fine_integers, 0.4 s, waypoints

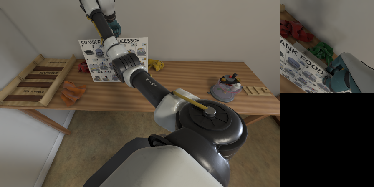R 628 -369 361, -19 16 -97, 74 -63 -25, 0, tips 13 40 124, 20 52 125, 1 51 124, -10 43 56, -22 41 51. Base. Head -43 53. Camera 49 -56 690, 44 -41 -80, -68 -73 0
62786,-36876,36110,-26443,-12156,1494,0,1291,3955,12368,2040,5229,12539,148,5097,12422,-980,4306,5563,-2171,4149,5087,0,0,0,-7515,9182

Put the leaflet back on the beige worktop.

58294,-49812,36075,-25924,-13420,1608,40,1364,6552,11067,1961,3727,11856,548,4048,11730,-991,4328,5526,-2101,4065,5182,4,-1,1,-7487,9186
